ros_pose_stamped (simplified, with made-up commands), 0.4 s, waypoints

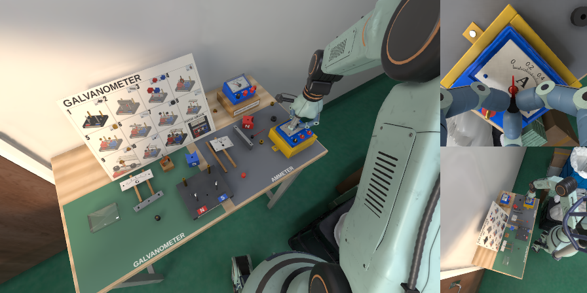R 477 -99 88, 0 0 -100, 68 -74 -1, 8, tips 0 -12 132, 11 5 131, -11 5 132. Base. Camera 40 206 677, 53 -3 -85, -7 -100 0
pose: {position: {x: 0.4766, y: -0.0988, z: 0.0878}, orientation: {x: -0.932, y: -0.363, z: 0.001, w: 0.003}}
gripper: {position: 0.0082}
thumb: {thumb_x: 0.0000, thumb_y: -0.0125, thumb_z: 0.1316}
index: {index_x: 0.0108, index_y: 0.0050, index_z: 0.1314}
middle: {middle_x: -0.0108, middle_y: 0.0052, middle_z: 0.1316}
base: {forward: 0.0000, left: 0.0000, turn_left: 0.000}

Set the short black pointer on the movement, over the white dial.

pose: {position: {x: 0.4779, y: -0.0967, z: 0.0774}, orientation: {x: -0.933, y: -0.359, z: 0.000, w: 0.003}}
gripper: {position: 0.0000}
thumb: {thumb_x: 0.0000, thumb_y: -0.0110, thumb_z: 0.1308}
index: {index_x: 0.0074, index_y: 0.0037, index_z: 0.1295}
middle: {middle_x: -0.0074, middle_y: 0.0030, middle_z: 0.1296}
base: {forward: 0.0002, left: -0.0001, turn_left: 0.000}
